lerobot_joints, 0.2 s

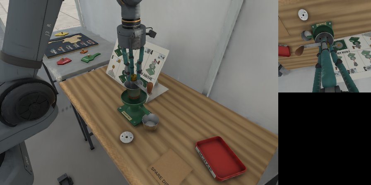R joints -5 -9 26 95 -19 70 141, 580 100 225, 0 0 -100, -54 84 0, 30. Torso joints 768. Base. Camera 252 -338 573, 49 60 -63, 77 -64 -1
{"j1.pos": -4.8, "j2.pos": -8.6, "j3.pos": 25.5, "j4.pos": 95.2, "j5.pos": -19.2, "j6.pos": 69.7, "j7.pos": 141.4, "grip.pos": 23, "t1.pos": 767.9, "forward.pos": 0.0, "left.pos": 0.0, "turn_left.pos": 0.0}

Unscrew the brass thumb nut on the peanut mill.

{"j1.pos": -1.4, "j2.pos": -13.3, "j3.pos": 26.2, "j4.pos": 94.1, "j5.pos": -19.3, "j6.pos": 70.3, "j7.pos": 113.0, "grip.pos": 20, "t1.pos": 767.9, "forward.pos": 0.0, "left.pos": 0.0, "turn_left.pos": 0.0}
